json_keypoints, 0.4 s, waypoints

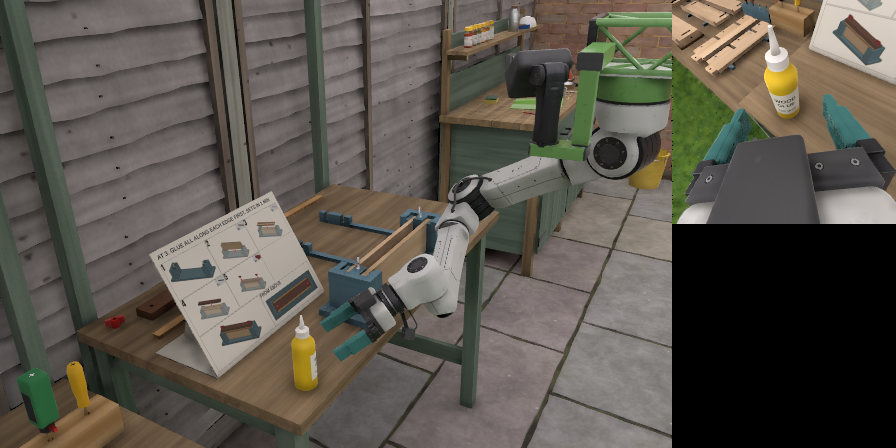R 775 414 102, 62 62 -48, 72 -70 2, 94. Base. Camera 220 1288 800, 48 -78 -39, -86 -51 -4
{"arm": {"points": [700.3, 339.0, 159.3, 733.7, 453.3, 100.5, 815.4, 373.9, 102.9]}, "base": [0.0, 0.0, 0.000]}

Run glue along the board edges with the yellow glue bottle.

{"arm": {"points": [707.7, 338.8, 134.1, 742.3, 455.6, 81.1, 823.7, 375.8, 81.2]}, "base": [-0.2, 0.1, 0.000]}
